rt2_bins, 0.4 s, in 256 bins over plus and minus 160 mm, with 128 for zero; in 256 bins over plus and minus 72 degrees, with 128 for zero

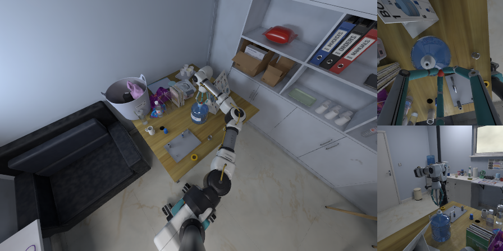R 537 -664 292, 0 2 -100, -66 75 2, 12, tips 0 -10 199, 11 7 199, -11 7 199. Base. Head -43 57. Camera 55 -60 1121, 39 -36 -85, -68 -73 0

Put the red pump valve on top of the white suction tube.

0 145 115 121 128 128 128 255 128 126 128 128 128 128 128 128 128 128 128 128 128 128
